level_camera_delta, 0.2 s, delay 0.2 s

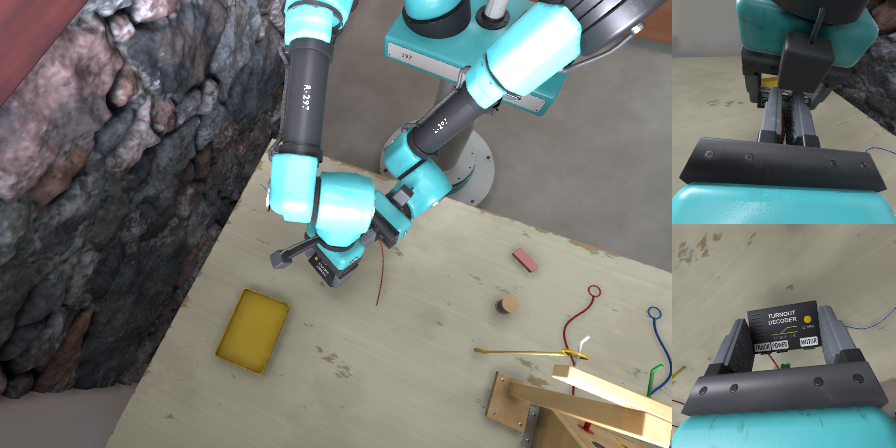R -70 649 153, -23 94 -25, -64 4 76, 69. L -22 636 187, -77 -10 -63, -64 5 77, 9. Camera 772, -8 94 33, 100 8 0

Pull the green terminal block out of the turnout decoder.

R500500500500500500486 L503498503500500500491
